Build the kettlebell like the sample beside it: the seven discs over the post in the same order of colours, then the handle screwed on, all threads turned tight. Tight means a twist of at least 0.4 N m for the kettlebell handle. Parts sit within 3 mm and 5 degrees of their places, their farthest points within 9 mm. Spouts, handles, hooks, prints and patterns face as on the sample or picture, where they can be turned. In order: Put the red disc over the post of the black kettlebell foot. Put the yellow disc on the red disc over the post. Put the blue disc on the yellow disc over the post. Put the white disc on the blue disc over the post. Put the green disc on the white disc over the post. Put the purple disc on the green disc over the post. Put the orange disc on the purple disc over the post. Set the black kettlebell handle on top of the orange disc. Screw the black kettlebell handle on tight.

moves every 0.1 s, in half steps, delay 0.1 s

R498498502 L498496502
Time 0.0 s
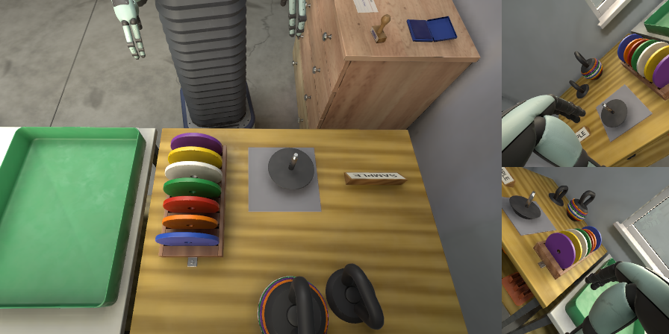C565 R436619388500600500519500402080t513490603i518589604m503590605e415630455 L525599383500600500481500598081t513510603i518411604m503410605e578571452

B503502499
B511506495
B521512490
B531518486
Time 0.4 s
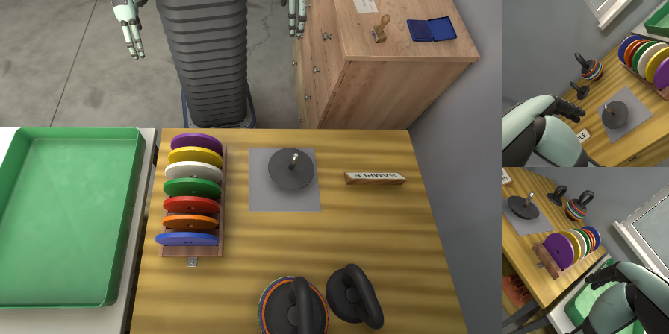C565 R437619385500600500517500402080t513490603i518589604m503590605e418630451 L525598380500600500483501598081t513510603i518411604m503410605e580571445

R509500491 B540524482
B547527479
B552530477
B554531476
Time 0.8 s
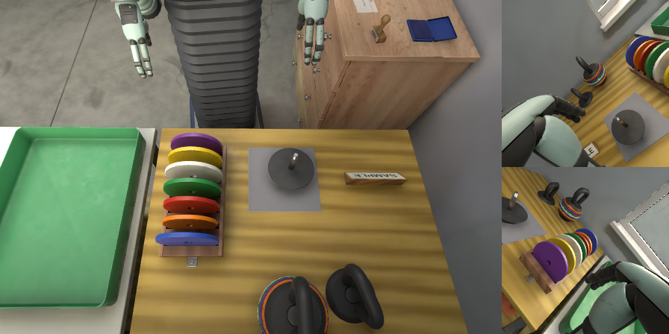C565 R446619368500600500511500401080t513490603i518589604m503590605e430630436 L534599356500600500489500599081t513510603i518411604m503410605e592571420

B554530476
B552529477
B547527478
L496496506 B541524481
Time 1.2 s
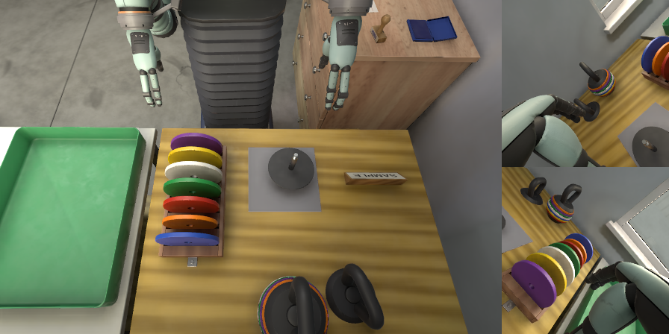C565 R454619348500600500504500400080t513490603i518589604m503590605e443630418 L541599330500600500496500600081t513510603i518411604m503410605e603571390

B533519485
B523513490
B513508494
hold
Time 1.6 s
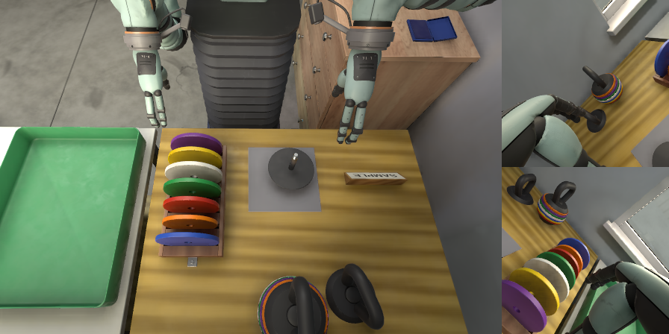C565 R457619338500600500501500400080t513490603i518589604m503590605e449631409 L544599318500600501499499600081t513510603i518411604m503410605e608571376

hold
hold
hold
hold
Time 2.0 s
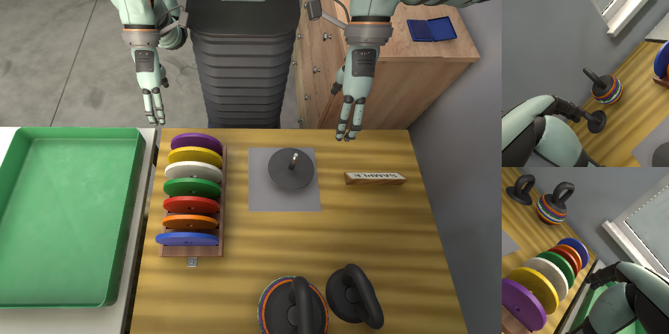C565 R457619340500600500501500400080t513490603i518589604m503590605e449630409 L543598320500600500499500600081t513510603i518411604m503410605e608571376

hold
hold
Li501500500
Li502500500m501500500
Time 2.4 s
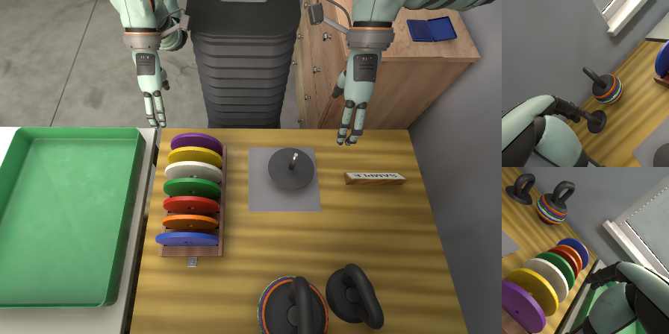C565 R457619339500600500501500400080t513490603i518589604m503590605e449630409 L543599318500600500499500600081t513510603i518411604m503410605e608571376

Lm502500500
hold
hold
hold
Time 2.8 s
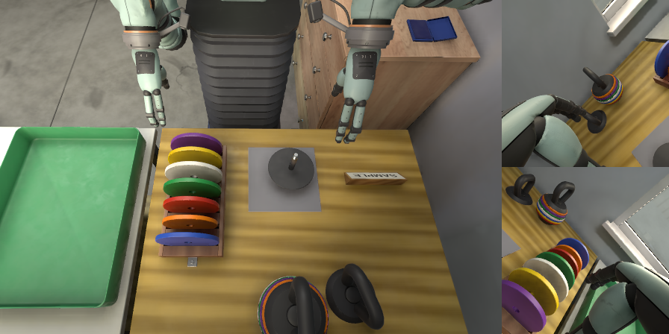C565 R457619339500600500501500400080t513490603i518589604m503590605e449630409 L543599319500600500499500600081t513510603i520411604m505410605e608571376

hold
hold
hold
Ri501500500m501500500
Ri502500500
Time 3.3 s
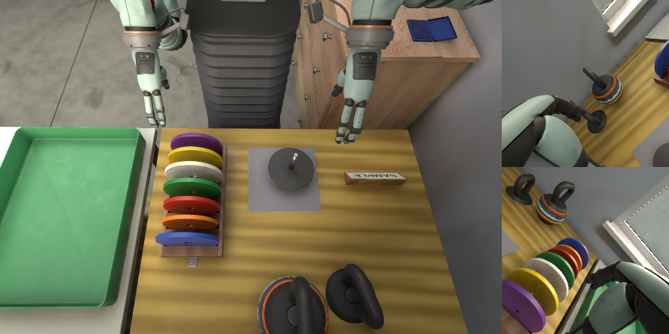C565 R457619339500600500501500400080t513490603i519589604m504590605e449630409 L543599319500600500499500600081t513510603i520411604m505410605e608571376

Rm502500500
hold
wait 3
R496494494500500496500t500502501i500495501m500498500 L490496498500500504500t500498501i500505501m500502500
R493490484500500490500t500507501i500490501m500492500e483496481 L478498493498500510500t500493501i500510501m500508500
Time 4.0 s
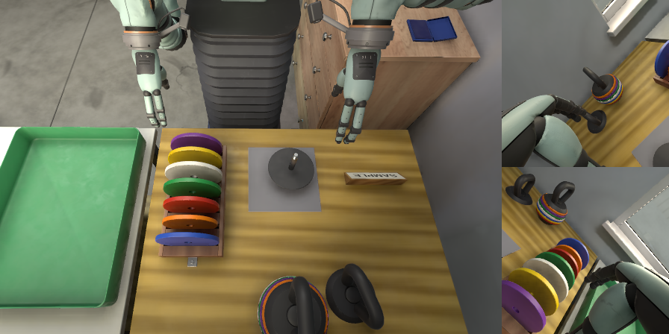C565 R457619339501600500501500400080t513490603i520588605m505589605e449630408 L542599318498600500499500600081t513510603i520412605m505411605e608571376

R491482468497500482500t500512501i500486501m500488500e461492467 L459498483497498518500t500488501i500514501m500512500
R484478452497502476500t500512501i500488500m500488500e445486456 L443500474497498526500t500488501i500512500m500512500
R482474443497502470500i500489500m500488500e432480452 L433500470497500530500i500511500m500512500
R480472439495502468500t500506499i500489500m500488500e427476456 L429500468495498534500t500494499i500511500m500512500
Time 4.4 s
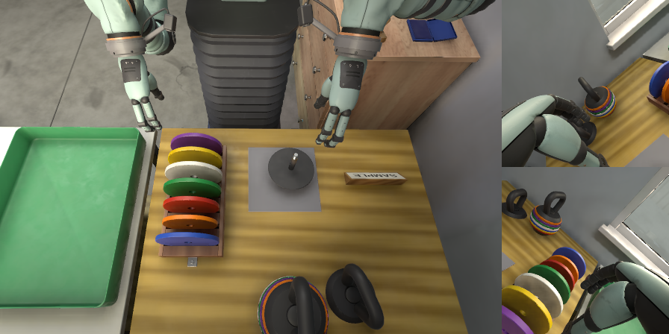C565 R455615328518598499500499400058t513503606i520572605m505576605e438627399 L531599313481598499499501600058t513497606i520428605m505425605e602577372

R480470439495502466500t500503498i500489500m500488500e425472462 L429500468495498536500t500497498i500511500m500512500
R482470439495502466500t500507499i500488500m500488500e433470466 L429500470495498534500t500493499i500512500m500512500
R482470439495502468500t500510500i500489500m500488500e461474467 L429502470495498534500t500490500i500511500m500512500
R482472439495502468500t500511500i500494500m500492500 L429502468495498536500t500489500i500506500m500507500
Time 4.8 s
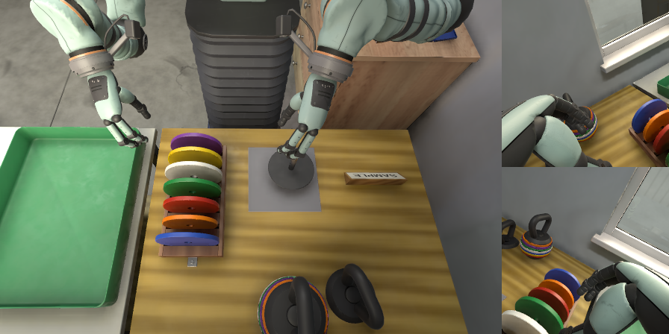C565 R452609316539592497498497400040t513508605i520560606m505563605e426622393 L516599306459591496496503600041t513492605i520440606m505437605e595583370

R484472436495502466500t500511500i500496500m500495500 L431502466495498536500t500489500i500504500m500505500
R486472438495502466500t500511500m500497500 L431502468495498534500t500489500m500503500
R486476442495502470500t500508498i500494498m500494498 L433502470495498532500t500492498i500506498m500506498
R486478448495502474500t500501500i500499500m500498500 L439502474495498530500t500499500i500501500m500502500
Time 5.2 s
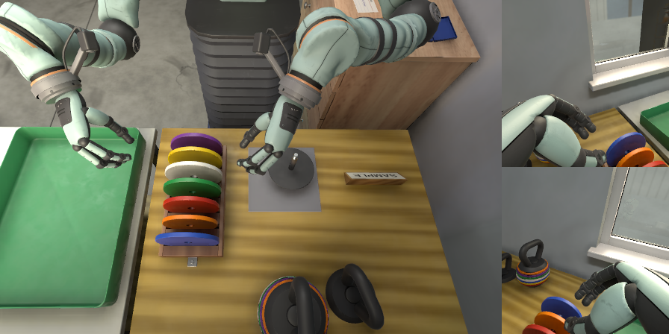C565 R449603300563578494496495400019t513522604i520554605m505555605e425615384 L498600297435575493494504600020t513478604i520446605m505445605e581593368

R491482464497502480500t500502500i500499500m500499500 L455500481495498522500t500498500i500501500m500501500
R497488480498502488500t501515496i499494498m500494498 L474498491496498514500t501485496i499506498m500506498
R502492492t500501500i500501500m500501500 L490498498498500508500t500499500i500499500m500499500
Rt500499501 Lt500501501
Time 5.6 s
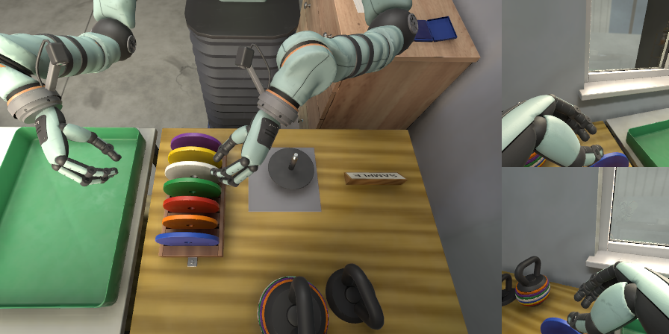C565 R447600294570571492495495400007t513530603i519549604m505550604e425613381 L490601294426567491493505600007t513470603i519451604m505449604e575596368

R502498502
hold
Rt500499500 Lt500501500
Ri500501500
R502494504 L500494502
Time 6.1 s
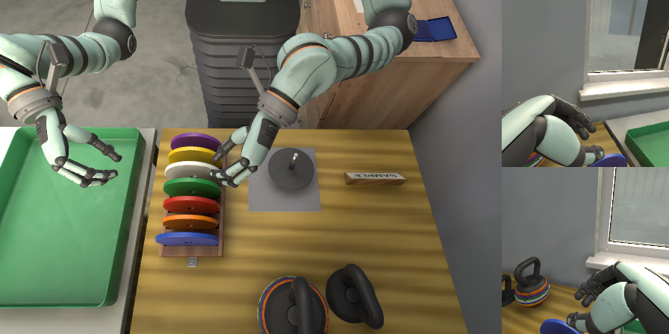C565 R448600293570571492495494400017t513524605i520554605m505554605e425613381 L491601294426567491493505600017t513476605i520446605m505446605e575596368

R502494506 L500494504
hold
hold
hold
R500500502 L502500502
